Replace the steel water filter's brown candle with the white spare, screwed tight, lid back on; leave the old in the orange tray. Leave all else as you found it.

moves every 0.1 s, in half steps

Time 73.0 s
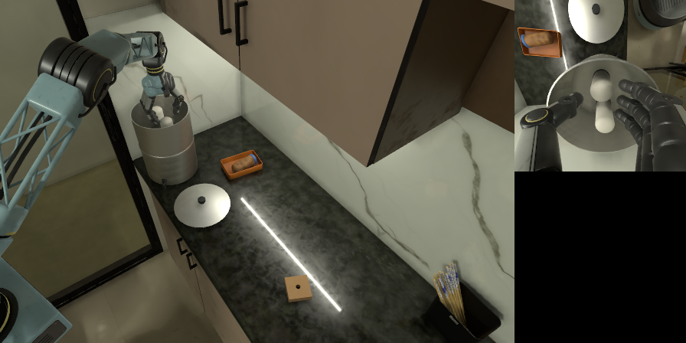C546 R413703523500600500411500454058t500458676i530539678m500540678r470539678e405598413

R499538499500472500500
R497536500501488501500
R500530500t500502500i500499500m500499500r500499500
R500516500500502500500t500505500i500495500m500495500r500495500
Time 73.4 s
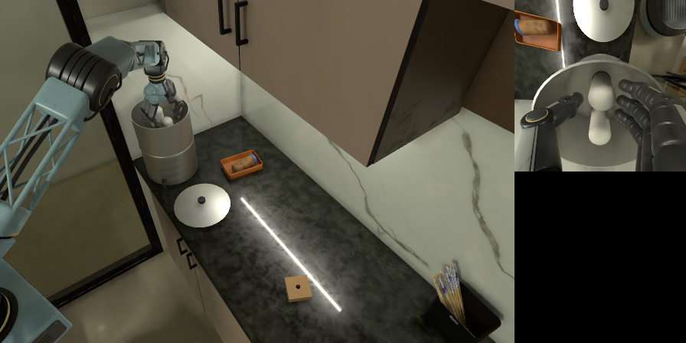C546 R413711523500600500418500443057t500459676i530539678m500539678r470539678e407601414

R500504500500504500500t500508500i500492500m500492500r500492500
R500498500500506500500t500511500i500490500m500489500r500490500
R501498499500510500500t500512500i500489500m500499500r500489500
R503500500500516500500t500512499i500489500m500501499r500488500
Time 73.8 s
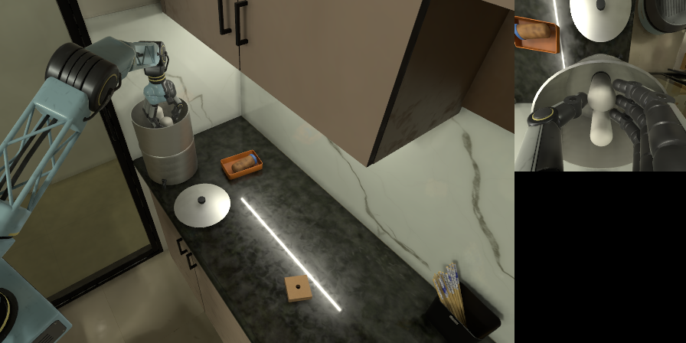C546 R413711523500600500414500448044t500468677i530527678m500536679r470527678e406601415

R503500500500524500500t500500499i500488500r500488500
R501500499500540500500i500499500r500488500
R501500499500556500500t500512497i500496498m500493499r500498499
R504500499500572500500t500526491i500492496m500488497r500495496
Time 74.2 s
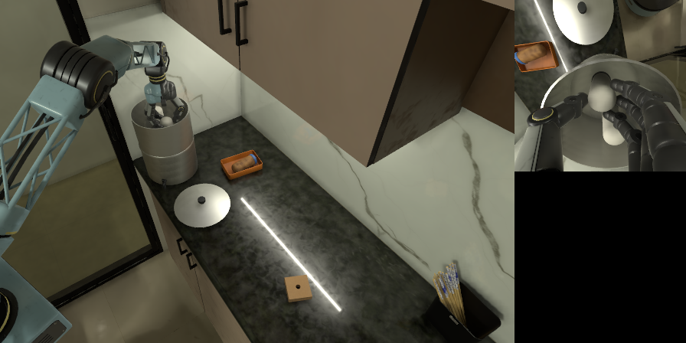C546 R413711523500600500402500480043t500469676i530524678m500537678r470517678e404600415

R504500499500584500500t500535486i500485494m500482496r500491494
R503500497500590500500i500484494m500481495
R501500499500592500500i500483494m500479495r500495498
R501498499499592499500t500530487
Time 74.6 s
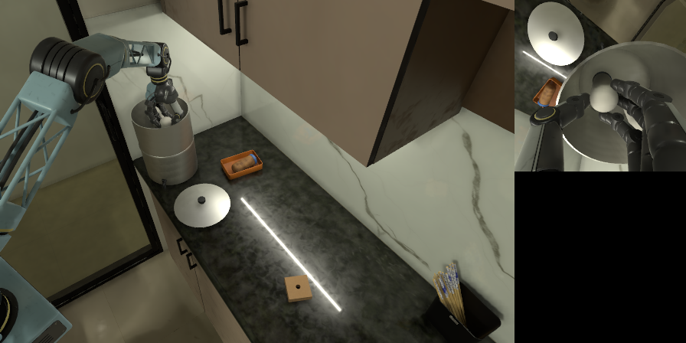C546 R415711522499600500411499546042t500473675i530525678m500538678r470508673e399598416

R501498499499592499500i500482494
R500498500501592499500
R500498500501592499500
R500500500499592499500
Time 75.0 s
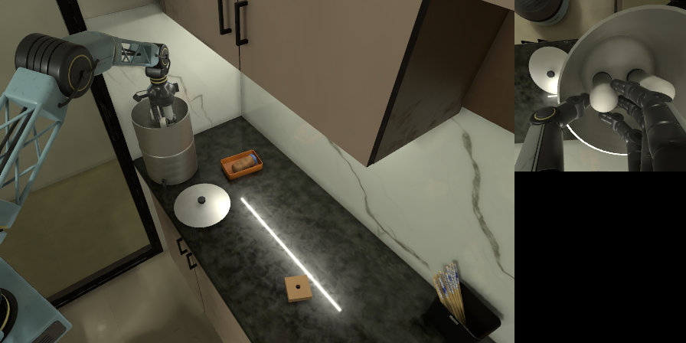C546 R414712521500600500454500589042t500473675i530525678m500538678r470508673e393596417

R500500500499592499500
R500498500500592500500
R500498500500592500500
R501500501499592499500
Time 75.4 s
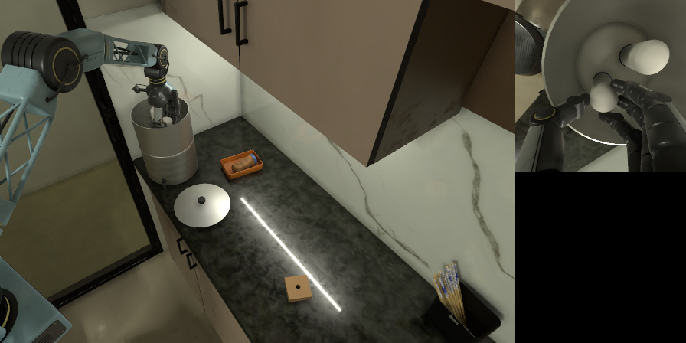C546 R413712520499600500529500596042t500472675i530525678m500538678r470508673e387594418

R501500501499592499500
R501498501500592500500
R503500500500592500500
R503500500499592499500
